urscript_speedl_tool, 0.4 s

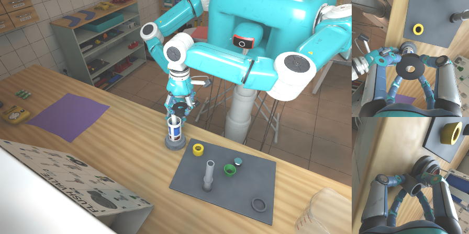R -26 649 618, -11 77 -63, -69 -52 -51, 34, tips 0 -24 121, 24 0 121, 0 23 122, -19 0 120. L 1 468 536, 0 100 0, 59 0 -81, 53, tips 0 33 123, 34 0 123, 0 -33 123, -33 0 123. Camera 677, -2 69 72, 100 3 0

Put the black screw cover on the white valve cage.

speedl(in_tool([0.000, 0.000, 0.000, 0.00, 0.00, 0.00]), a=5) # right
rq_move(220) # right
set_thumb([0.000, 0.012, -0.004]) # right
set_index([-0.013, 0.000, -0.005]) # right
set_middle([0.000, -0.015, -0.005]) # right
set_ring([0.014, 0.000, -0.007]) # right
speedl(in_tool([-0.028, -0.060, -0.009, 0.01, 0.00, -0.45]), a=5) # left
rq_move(178) # left
set_thumb([0.000, 0.000, 0.000]) # left
set_index([0.000, 0.000, 0.000]) # left
set_middle([0.000, 0.000, 0.000]) # left
set_ring([0.000, 0.000, 0.000]) # left
